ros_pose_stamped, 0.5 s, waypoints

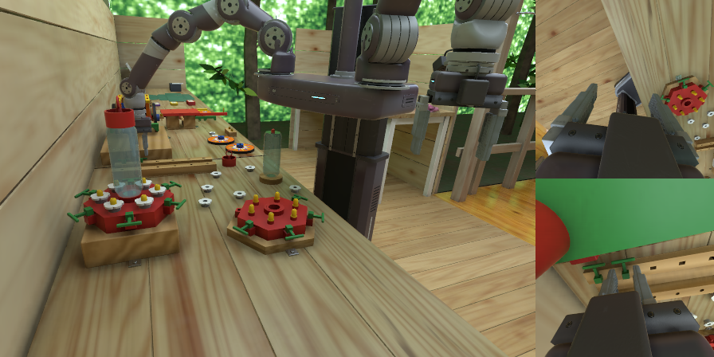R 395 -519 57, 3 9 -100, -92 40 1, 30. L 236 422 267, 1 1 -100, 57 -82 0, 94. Base. Camera 819 589 405, -64 -67 -37, -73 68 4
right_pose: {position: {x: 0.3950, y: -0.5194, z: 0.0568}, orientation: {x: -0.547, y: 0.836, z: 0.028, w: 0.037}}
right_gripper: {position: 0.0297}
left_pose: {position: {x: 0.2363, y: 0.4224, z: 0.2668}, orientation: {x: -0.954, y: -0.300, z: -0.005, w: 0.001}}
left_gripper: {position: 0.0940}
base: {forward: 0.0000, left: 0.0000, turn_left: 0.000}

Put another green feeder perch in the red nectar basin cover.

right_pose: {position: {x: 0.3970, y: -0.5158, z: 0.0392}, orientation: {x: -0.545, y: 0.837, z: 0.025, w: 0.034}}
left_pose: {position: {x: 0.2363, y: 0.4226, z: 0.2668}, orientation: {x: -0.954, y: -0.300, z: -0.005, w: 0.001}}
base: {forward: -0.0002, left: 0.0001, turn_left: 0.000}
